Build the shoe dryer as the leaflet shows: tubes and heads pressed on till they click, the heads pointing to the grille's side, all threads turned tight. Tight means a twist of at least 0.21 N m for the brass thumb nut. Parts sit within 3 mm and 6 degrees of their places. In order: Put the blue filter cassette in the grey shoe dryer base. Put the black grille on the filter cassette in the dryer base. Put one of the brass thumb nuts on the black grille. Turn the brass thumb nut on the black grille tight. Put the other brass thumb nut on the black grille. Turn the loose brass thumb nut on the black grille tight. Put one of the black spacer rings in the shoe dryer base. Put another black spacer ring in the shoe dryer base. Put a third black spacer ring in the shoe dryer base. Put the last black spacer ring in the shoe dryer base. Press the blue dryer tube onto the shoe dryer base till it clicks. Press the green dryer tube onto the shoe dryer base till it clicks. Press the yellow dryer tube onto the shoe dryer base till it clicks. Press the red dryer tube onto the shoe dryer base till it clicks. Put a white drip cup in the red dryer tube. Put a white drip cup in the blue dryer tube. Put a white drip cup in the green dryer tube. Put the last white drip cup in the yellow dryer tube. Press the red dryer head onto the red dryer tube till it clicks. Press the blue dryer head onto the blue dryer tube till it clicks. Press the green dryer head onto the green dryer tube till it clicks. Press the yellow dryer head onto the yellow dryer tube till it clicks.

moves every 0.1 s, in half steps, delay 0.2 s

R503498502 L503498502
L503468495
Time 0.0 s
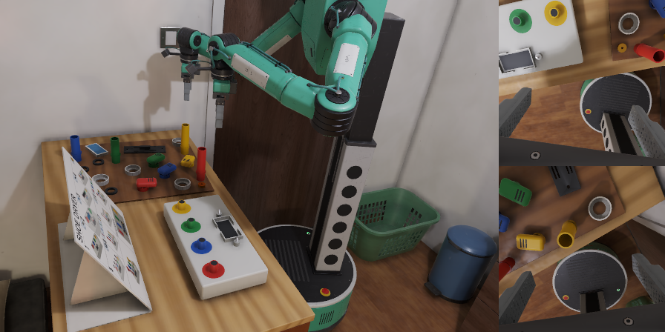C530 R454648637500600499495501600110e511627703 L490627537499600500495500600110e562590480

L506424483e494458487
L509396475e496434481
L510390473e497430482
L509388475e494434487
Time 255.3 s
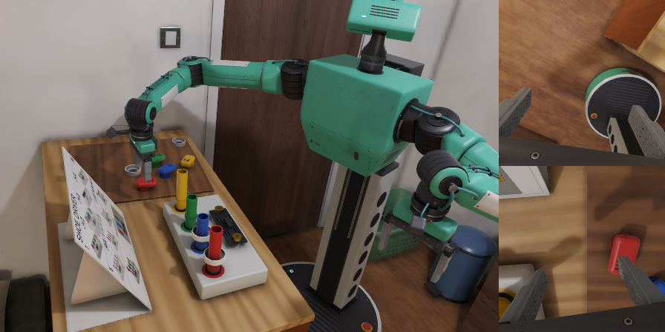C530 R429682540500600500450500587080e461620628 L599644409500600499430501572110e685621415

R460522590
R461522592
R464522591
R467520586
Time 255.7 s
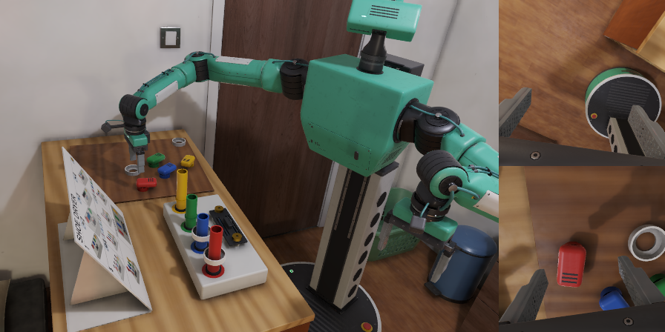C530 R420687560500600499451501587080e466618640 L599644409500600499430501572110e685621415

R475518569
R484516551
R492510528
hold
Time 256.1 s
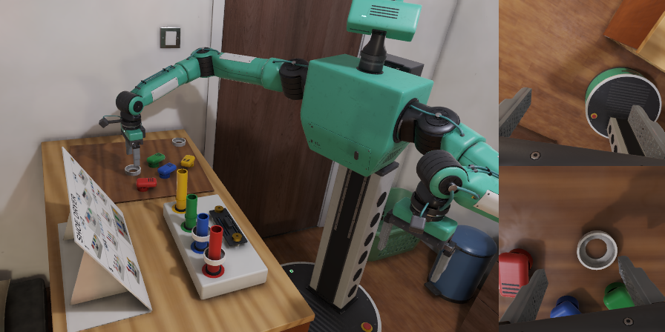C530 R412692579500600500451500587080e471616648 L599644409500600499430501572110e685621415

hold
R503496499
hold
R502498501500502500500
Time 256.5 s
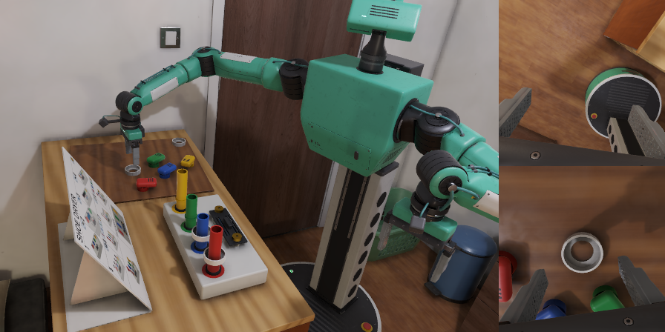C530 R411694582500600500451500587080e472616649 L599644409500600499430501572110e685621415

R502516501
R499546502e491508485
R499560502
R499550502
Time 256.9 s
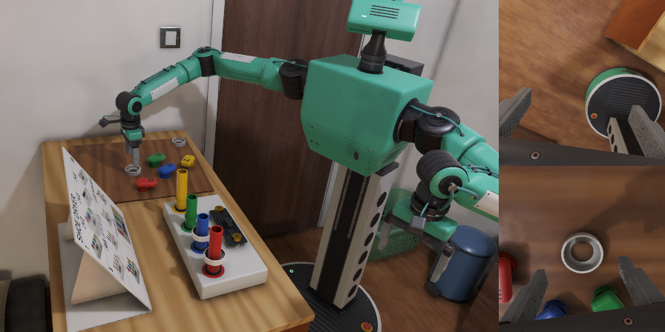C530 R411695582500600500451500587080e471616649 L599644409500600499430501572110e685621415

R502534501
R503516502
hold
hold
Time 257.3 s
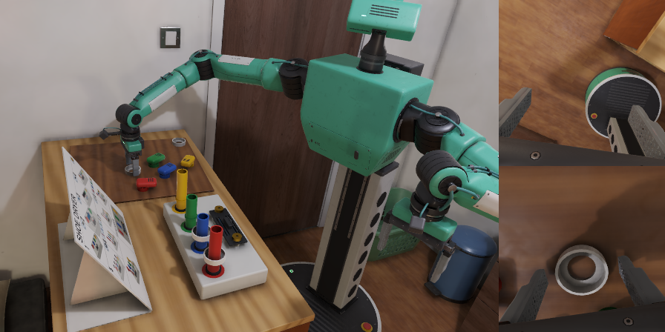C530 R410706582500600500451500587080e470619646 L598644409500600499430501572110e685620415

R502498501500500500473
hold
hold
hold
